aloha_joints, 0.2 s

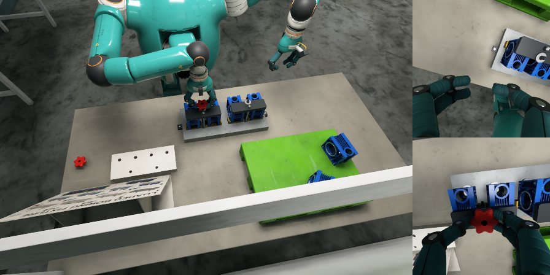R joints 96 29 -65 100 89 -97 4, 387 39 165, 0 1 -100, 5 100 1, 33, tips 0 -24 145, 12 25 146, -12 25 146. L joints 98 113 -79 130 -71 86 -36, 304 380 221, 0 0 -100, 26 -97 0, 33, tips 0 26 129, 12 -25 131, -12 -24 130. Torso joints 472. Base. Camera 916 -20 822, -50 7 -87, 17 99 -1
[1.717, 1.974, -1.374, 2.277, -1.236, 1.504, -0.635, 0.26, 0.000, 0.026, 0.129, 0.012, -0.025, 0.131, -0.012, -0.024, 0.130, 1.679, 0.498, -1.130, 1.749, 1.560, -1.702, 0.068, 0.26, 0.000, -0.024, 0.145, 0.012, 0.025, 0.146, -0.012, 0.025, 0.146, 0.472, 0.000, 0.000, 0.000]

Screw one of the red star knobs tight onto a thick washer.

[1.717, 1.975, -1.374, 2.277, -1.236, 1.503, -0.636, 0.26, 0.000, 0.026, 0.129, 0.012, -0.025, 0.130, -0.012, -0.024, 0.130, 1.678, 0.488, -1.126, 1.748, 1.559, -1.710, 0.474, 0.14, 0.000, 0.007, 0.129, 0.012, -0.001, 0.136, -0.012, -0.001, 0.136, 0.472, 0.000, 0.000, 0.000]
